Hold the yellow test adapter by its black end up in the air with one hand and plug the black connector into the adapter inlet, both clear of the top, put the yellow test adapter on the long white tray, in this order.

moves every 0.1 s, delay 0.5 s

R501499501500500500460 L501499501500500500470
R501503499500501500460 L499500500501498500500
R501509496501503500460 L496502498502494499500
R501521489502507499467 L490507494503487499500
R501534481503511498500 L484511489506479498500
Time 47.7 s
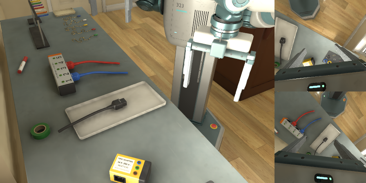C539 R478585459500600500590500456128e433533530 L553608383500600500590500456128e634553406

R502546473503514498500e500514471 L478515484508472498500
R503553469503516498500e502516467 L473518481509468498500
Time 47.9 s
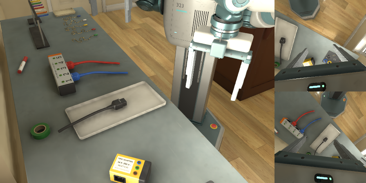C539 R478585459500600500590500456095e433533530 L553608383500600500590500456098e634553406

R504556467503517497500e502519465 L471519481510466499500
R504557467503518497500e502523464 L470518481510465500500
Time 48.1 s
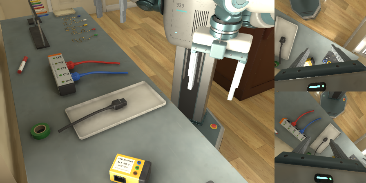C539 R479588458500600501588500453062e433534528 L552609382501600502592500461098e631554406

R504558467503518497500e502526463 L470518481510464501500
R503558467503518496500e503528463 L469518480510464502500
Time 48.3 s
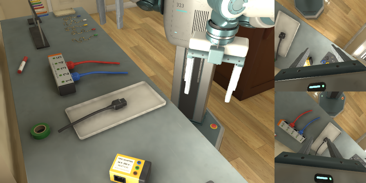C539 R479595454502600503584500446062e433536524 L548611380501600507597500475098e626555405

R503559467503517496500e503530463 L468518479509464504500
R503558467502517496500e503531465 L468519479509465505500
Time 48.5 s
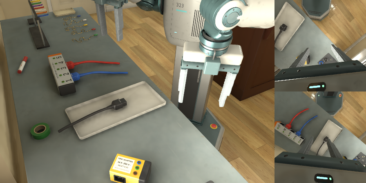C539 R479604448504600505579500439062e433539518 L543614376501599513600500494098e620557404

R503558471501515497500e503532467 L468518479508465506500
R503557476501512498500e503532471 L468518478508464506500
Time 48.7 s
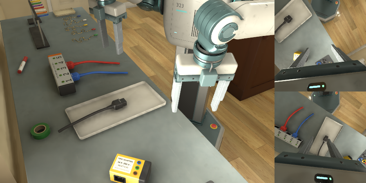C539 R480614443506600507572500431062e434542512 L538617373498598519599500515098e614560403

R502549483500508499500 L467518477508464507500
R502537489 L466518477507464508500
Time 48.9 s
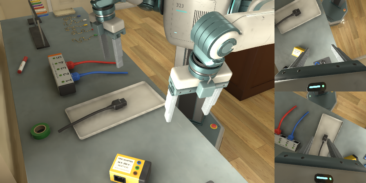C539 R480624437509599508565500424062e434547506 L533620369492597523594500535098e608564402

R501523495 L467519476506465509500
R501511499 L468519476505466510500
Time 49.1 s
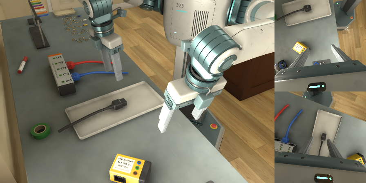C539 R481633431512599509557500418062e435552501 L528624366484595526585500553098e605567402

R501504501 L472524478503471509500
L477530482502478507500
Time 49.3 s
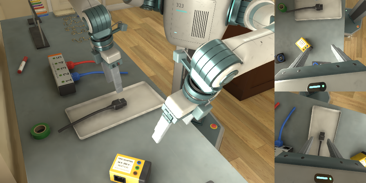C539 R481643428513599509553501415062e435557497 L522627362476593526572499569098e602571401

L483531487501486504500
L489528492
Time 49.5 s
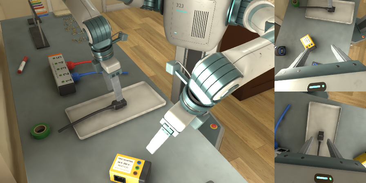C539 R481648427514599509552500414062e435559495 L516630357466591524557499582098e601574401

L494519496
L498510500499499501500
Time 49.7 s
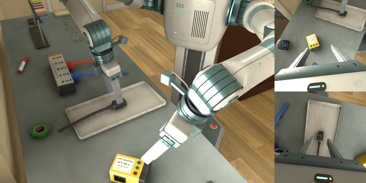C539 R481649427513599508552500414062e435560495 L511634353458589520541499591098e601577400

hold
hold
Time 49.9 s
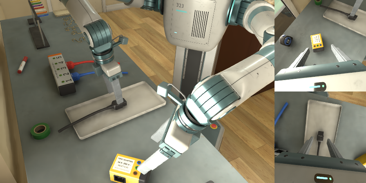C539 R481649427513599508552500414062e435560495 L508639351454587516532499595098e601581399

hold
L501499501
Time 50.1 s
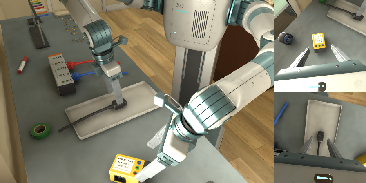C539 R481649426514599508552500414062e435560495 L506644350453587515530499595098e600584399

hold
hold
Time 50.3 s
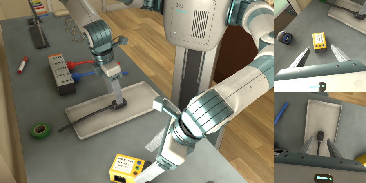C539 R481649427514599508552500414062e435560495 L506645349452587515529500596098e600584399

R501498501
R501498502
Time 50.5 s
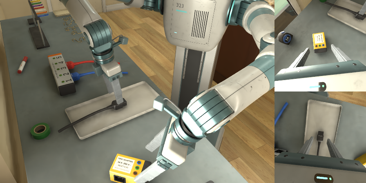C539 R481649427513599508552500414062e435560495 L506645349452587515529500596098e601584399

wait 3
R501506501 L499508502
R501514500 L497517503
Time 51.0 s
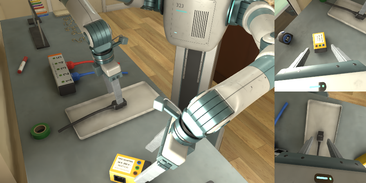C539 R481649427513599508552500414062e435560495 L506645349452587515529500596098e601584399

R501523500 L496528504
R501527500 L496533504
R501524501e500513492 L497531503e490517502
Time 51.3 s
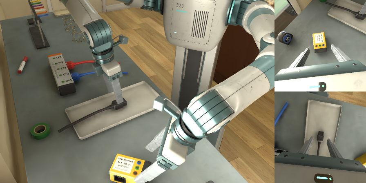C539 R481649427513599508552500414062e435560495 L506645349452587515529500596098e601584399

R501518501e501509494 L499524502
R501510501 L500514502
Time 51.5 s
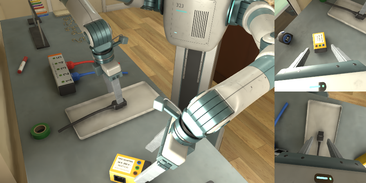C539 R481649427513599508552500414062e435561495 L506646349452587515529500596098e600585399

L501506502500499500500
hold
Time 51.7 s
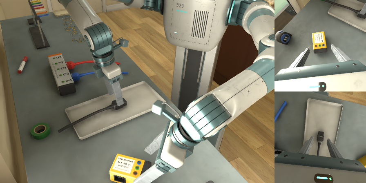C539 R481653427513599508552500414062e435563494 L505651350452587515529500596098e600588399

hold
hold
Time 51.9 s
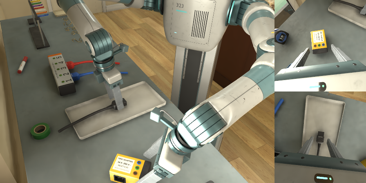C539 R481658426514599508552500414062e435564493 L505656350452587515529500596098e599590399

hold
hold
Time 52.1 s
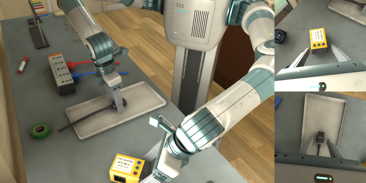C539 R481660427513599508552500414062e435565493 L504659350452587515529500596098e599591399

L501498502
L502498502
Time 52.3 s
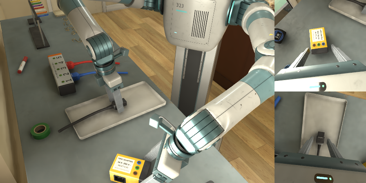C539 R482660427513599508552500414062e435565493 L504659350452587515529500596098e599591399

hold
L502498502
L501498502
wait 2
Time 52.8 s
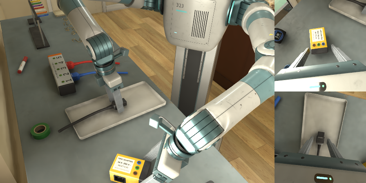C539 R482660427513599508552500414062e435565493 L505659350452587515529500596098e599591399

R500499501500500500460 L501499501500500500460
R500499501500500500460 L501499501500500500460
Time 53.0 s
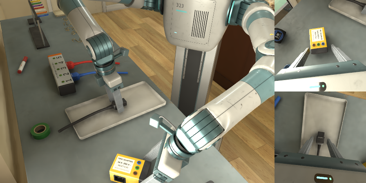C539 R482660427513599508552500414062e435565493 L505659350452587515529500596098e600591399

R500499501500500500460 L501499502500500500460
R501500501500500500467 L500499502500500500460
R501499501 L500498502500500500490
R501494500 L500494503500500500490
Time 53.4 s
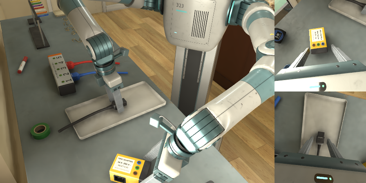C539 R482660427513599508552500414062e435565493 L505659351452587515529500596098e600591399

R501487499 L501488505500501500490
R501474497 L503477507
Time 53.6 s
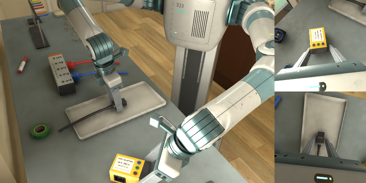C539 R481660427514599508552500414033e435565493 L505659350452587515529500596065e600591399

R501463494 L506467511499502501500
R500455488 L513462518500504501500
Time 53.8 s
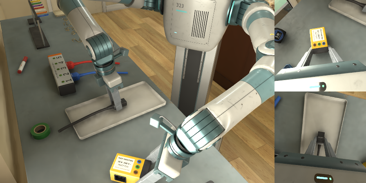C539 R481660427514599508552500414033e435565493 L505659350452587515529499596065e600591399

R499454480e515485490 L521463525500508501500
R497459468500499500500e521491481 L532468534501513500500
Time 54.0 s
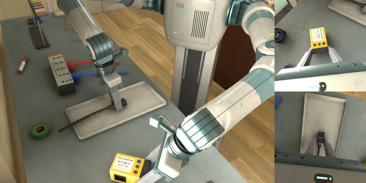C539 R482659426514599508552500414033e435565493 L505658351453587515529499596065e600590399

R494465457e528497470 L539473540501518500500
R492469448500498499500e533505463 L540476544501521500500
